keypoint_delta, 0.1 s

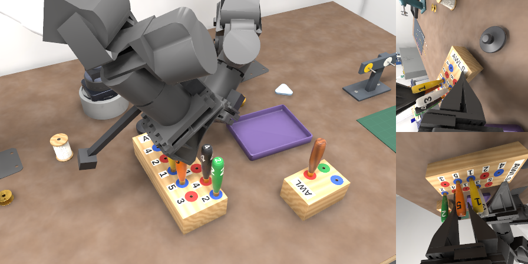R -20 394 371, 50 82 29, -49 -1 87, 25. L -47 450 492, -49 68 -54, 40 73 56, 0. Camera 504, 0 69 73, 100 0 0

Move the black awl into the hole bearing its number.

R500492500503500496499500504
